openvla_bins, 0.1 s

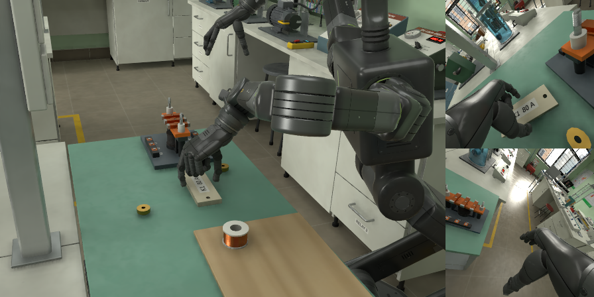R 13 -295 1435, -2 91 42, -100 -2 -1, 96, tips 15 -12 123, 21 106 124, 4 106 125, -13 107 122, -28 104 102. L -54 71 1104, -2 91 42, 95 -12 30, 42, tips 15 -8 124, 15 -86 126, 6 -43 67, -10 -41 60, -22 -41 54. Base. Camera 556, 2 -91 -42

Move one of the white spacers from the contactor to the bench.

128 128 128 128 128 128 255 128 128 128 128 128 128 128 128 128 128 128 128 128 128 128 126 111 129 128 131 130 65 128 128 128 128 127 128 128 128 128 128 128 128 128 128 128 128 128 128
